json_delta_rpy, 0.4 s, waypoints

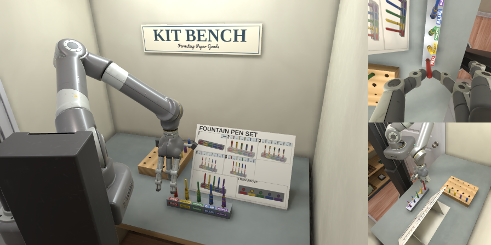R 346 -203 152, -7 2 -100, -98 21 7, 11, tips 0 -19 176, 30 100 174, 0 15 179, -30 95 176. Base. Camera -603 -365 875, 89 10 -45, 8 -100 -6

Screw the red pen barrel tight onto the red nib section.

{"arm": {"position": {"x": 0.2, "y": -0.1, "z": 8.8}, "rotation": {"roll": 0.0, "pitch": 0.0, "yaw": 24.0}, "grip": 0.16, "thumb": {"thumb_x": 0.0, "thumb_y": -7.4, "thumb_z": 0.1}, "index": {"index_x": 0.0, "index_y": 12.0, "index_z": -7.0}, "middle": {"middle_x": 0.0, "middle_y": 7.6, "middle_z": 0.0}, "ring": {"ring_x": 0.0, "ring_y": 15.0, "ring_z": -8.0}}, "base": {"forward": -0.1, "left": 0.0, "turn_left": 0.0}}
